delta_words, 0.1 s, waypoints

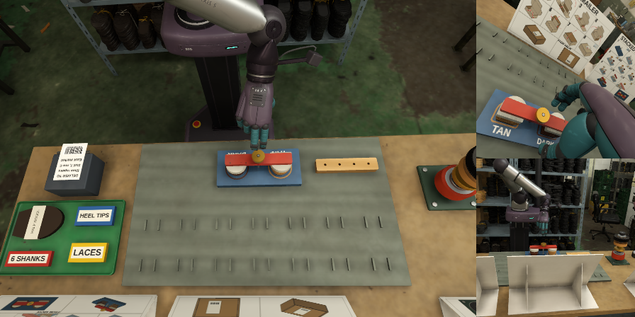R 19 603 330, 0 100 0, -20 0 -98, 61, tips 15 9 124, 24 84 125, 6 85 125, -10 40 66, -21 39 60. Base. Camera 1634, -6 92 39, 100 7 0

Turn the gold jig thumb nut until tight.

R right 8 up 30 away 36 ccw 12 open 1t500500500i500500500m500500500r500501499l500500499 B500500500
